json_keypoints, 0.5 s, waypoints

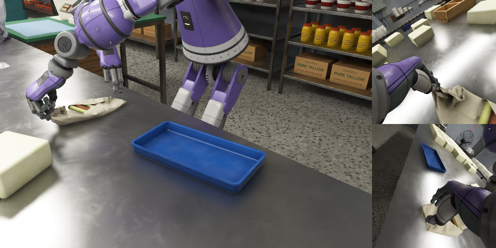R 374 5 59, 0 0 -100, 41 91 0, 35, tips 15 22 124, 23 71 126, 6 72 126, -10 40 66. L 618 22 46, -12 -15 -98, -96 28 8, 0, tips 16 -40 125, 23 -45 124, 6 -50 127, -10 -43 56. Base. Camera 944 931 466, -62 -64 -46, -72 69 0
{"right": {"points": [373.9, 4.7, 179.3, 362.5, -20.2, 59.3, 384.9, 29.6, 59.3], "thumb": [15.0, 21.8, 124.4], "index": [23.4, 71.4, 125.7], "middle": [6.1, 71.5, 125.5], "ring": [-10.0, 40.1, 66.2]}, "left": {"points": [633.0, 39.6, 163.3, 608.6, 24.5, 46.3, 627.8, 19.0, 44.7], "thumb": [15.6, -40.1, 125.1], "index": [23.4, -45.5, 124.0], "middle": [6.2, -49.9, 127.3], "ring": [-9.9, -42.8, 55.7]}, "base": [0.0, 0.0, 0.000]}

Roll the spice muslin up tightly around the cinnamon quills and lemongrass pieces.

{"right": {"points": [385.0, -1.3, 185.2, 360.5, -13.5, 65.2, 408.9, 11.6, 65.2], "thumb": [15.2, 21.8, 124.7], "index": [23.2, 71.0, 125.7], "middle": [6.1, 71.6, 125.5], "ring": [-10.0, 39.8, 65.6]}, "left": {"points": [633.1, 39.7, 163.5, 608.8, 24.7, 46.6, 627.9, 19.2, 45.0], "thumb": [17.2, -61.9, 116.5], "index": [20.8, -39.1, 121.0], "middle": [5.1, -38.0, 120.3], "ring": [-9.9, -42.4, 56.3]}}
